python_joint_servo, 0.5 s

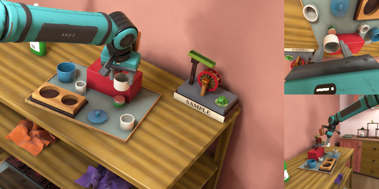R joints 16 12 99 12 55 -40, 796 -174 138, 29 9 -95, -31 95 0, 51. Camera -206 -829 1032, 68 39 -62, 56 -83 9
arm.servo_j([0.284, 0.205, 1.729, 0.212, 0.952, -0.700])
arm.gripper.move(0.051)

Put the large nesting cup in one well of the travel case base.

arm.servo_j([0.132, 0.065, 1.961, 0.119, 0.815, -0.373])
arm.gripper.move(0.048)
